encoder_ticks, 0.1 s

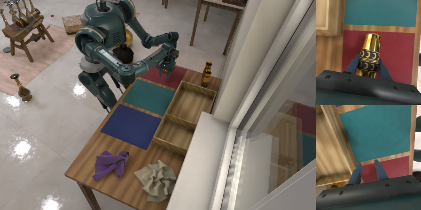R joints 86 29 -85 97 87 -94 -18, 465 -98 155, 0 -1 -100, -100 9 0, 36. L joints 30 12 -21 106 45 -114 116, 443 94 86, 4 -36 -93, -97 23 -13, 48. Torso joints 368. Base. Camera 694 -1137 1102, -15 63 -76, 95 31 6
3026,2383,1084,3146,3037,977,1842,36,2389,2189,1804,3257,2564,753,3367,48,368,0,0,2048

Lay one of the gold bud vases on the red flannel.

3027,2383,1084,3147,3037,976,1842,36,2355,2215,1810,3244,2624,804,3414,42,368,0,0,2048
